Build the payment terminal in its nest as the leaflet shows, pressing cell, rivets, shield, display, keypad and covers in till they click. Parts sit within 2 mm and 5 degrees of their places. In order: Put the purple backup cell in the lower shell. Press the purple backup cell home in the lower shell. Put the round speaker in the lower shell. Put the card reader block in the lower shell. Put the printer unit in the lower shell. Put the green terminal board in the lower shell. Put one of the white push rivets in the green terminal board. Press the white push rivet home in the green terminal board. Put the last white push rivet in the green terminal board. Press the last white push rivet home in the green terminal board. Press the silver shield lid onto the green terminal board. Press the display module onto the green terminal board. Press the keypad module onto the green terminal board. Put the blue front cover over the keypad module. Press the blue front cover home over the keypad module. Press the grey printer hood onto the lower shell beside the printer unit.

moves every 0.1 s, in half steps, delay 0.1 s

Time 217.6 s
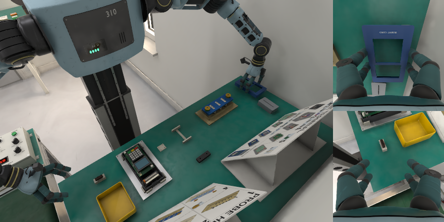C547 R400667320564574517526500403077t519453631i519547631m481546631r481453631e333596374 L600675458500600500579500561079t519546631i519452631m481452631r481546631e543574480

hold
Lr500487500
hold
hold
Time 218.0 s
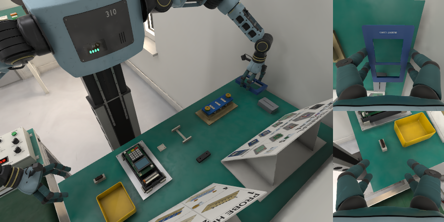C547 R400667320564574517526500403077t519453631i519547631m481546631r481453631e333596374 L600672458500600500579500561079t519547631i519452631m481452631r481547631e543571481

L500478500
L495460497
L474446481
L445448460
L414462436500500500500
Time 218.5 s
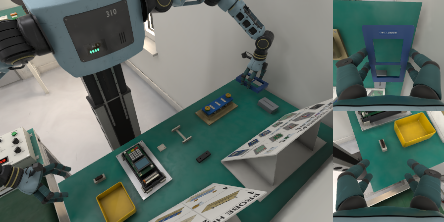C547 R400667320564575517526500403077t519453631i519547631m481546631r481453631e333596374 L599667457500600500579500561079t519547631i519452631m481452631r481547631e543567482

L394478420
L381490410
L374496406
L373498404
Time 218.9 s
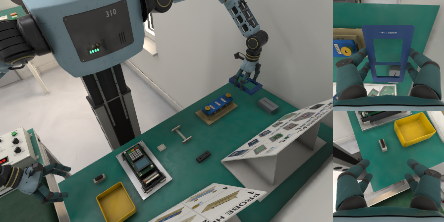C547 R400667320565574517526500403077t519453631i519547631m481546631r481453631e333596374 L585663446501600501579499561079t519547631i519452631m481452631r481547631e542558484

L371500403
L371500403
L373500404
L375498405
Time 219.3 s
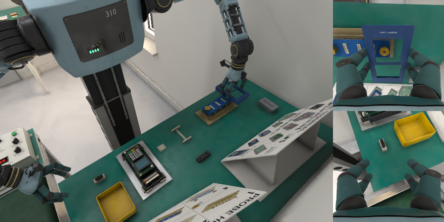C547 R400667320564574517526500403077t519453631i519547631m481546631r481453631e333596374 L566663431500600501579499561079t519547631i519452631m481452631r481547631e542558484

L375498405
L375498405
L375500405e508598457
L375500403
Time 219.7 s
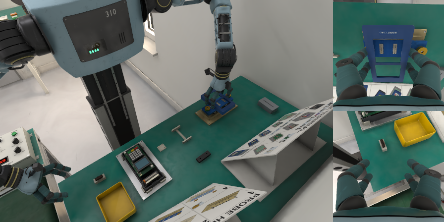C547 R400667320564574517526500403077t519453631i519547631m481546631r481453631e333596374 L546663416500600501579500561079t519547631i519452631m481452631r481547631e543569481

L375498403
L375498403
L376498406498502499500
L375498405
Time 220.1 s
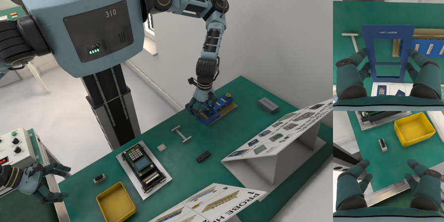C547 R400667320564574517526500403077t519453631i519547631m481546631r481453631e333596374 L527663401500600500579500561079t519547631i519452631m481452631r481547631e544586472

L375498405
L375498405
L374498406
L374498406
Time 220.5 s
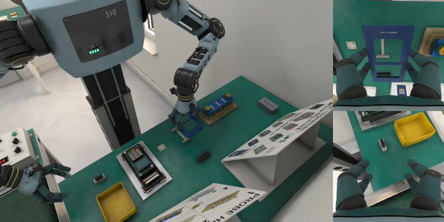C547 R400667320564575517526500403077t519453631i519547631m481546631r481453631e333596374 L508663386500600500579500561079t519547631i519452631m481452631r481547631e539603455

L375498407
L375498407
L375498407
L375498407
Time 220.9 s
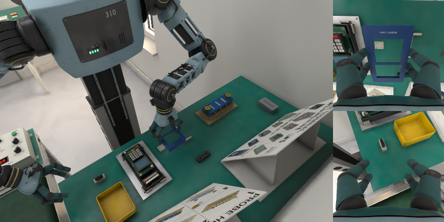C547 R399667320564574517526500403077t519453631i519547631m481546631r481453631e333596374 L489663370500600501579499561079t519547631i519452631m481452631r481547631e528614435

L377500408
L390512418
L407526432
L438538456
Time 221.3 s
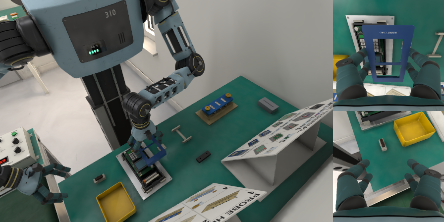C547 R399667320565574517526500403077t519453631i519547631m481546631r481453631e333596374 L469664355501600501580499561079t519547631i519452631m481452631r481547631e514617417

L467542477
L488534493
hold
hold
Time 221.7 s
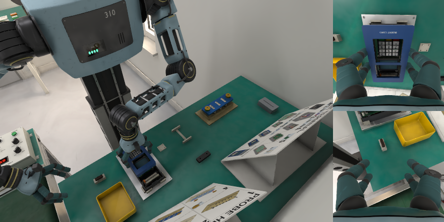C547 R399667320565574517526500403077t519453631i519547631m481546631r481453631e333596374 L461669349501600501580499561079t519547631i519452631m481452631r481547631e506617411

hold
hold
hold
hold
hold
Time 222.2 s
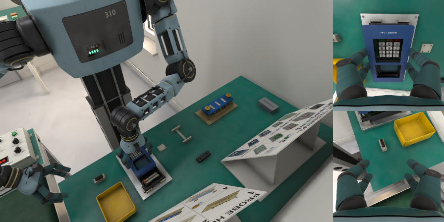C547 R399667320565574517526500403077t519453631i519547631m481546631r481453631e333596374 L461671349500600500580500561079t519547631i519452631m481452631r481547631e506618411

L502498505
hold
L502500505
hold
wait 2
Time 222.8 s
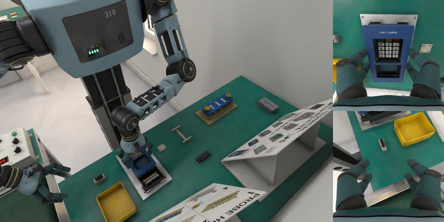C547 R399667320565574517526500403077t519453631i519547631m481547631r481453631e333596374 L462671350500600500580500561079t519547631i519452631m481452631r481547631e507618412

hold
L500500504
L501500507
L501504507
L500508504
L501512503
L499514502
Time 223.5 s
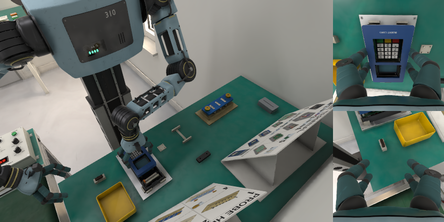C547 R399667320565574517526500403077t519453631i519547631m481547631r481453631e333596374 L462671350500600500580500561079t519547631i519452631m481452631r481547631e507618412

L501514503
L501514503
L501514503
L501514503
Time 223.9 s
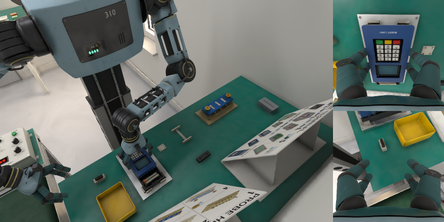C547 R399667320565574517526500403077t519453631i519547631m481547631r481453631e333596374 L462674350500600500580500561079t519547631i519452631m481452631r481547631e506618412

L501512503
L501514503
L501518503t500492501i500513501m500513501r500488500
L501522503500500500500i500512501m500512501
